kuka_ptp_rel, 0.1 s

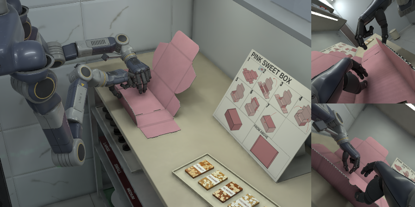R joints -22 17 -38 101 -36 -70 49, 453 101 79, 44 10 -89, 87 19 45, 54, tips 15 12 124, 24 82 125, 6 82 126, -9 40 66, -21 39 59. L joints 43 48 -56 55 101 -81 -89, 543 167 21, 7 -42 -90, -12 89 -43, 6, tips 12 -37 123, 24 -58 126, 6 -58 126, -10 -40 66, -22 -39 59. Torso joints 603. Base. Camera -31 -1352 984, 33 78 -54, 92 -39 0

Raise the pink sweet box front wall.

R: PTP_REL {A1 0.66, A2 1.01, A3 0.68, A4 -1.97, A5 1.04, A6 1.74, A7 -0.29}
R: GRIP(36.1)
L: GRIP(34.1)
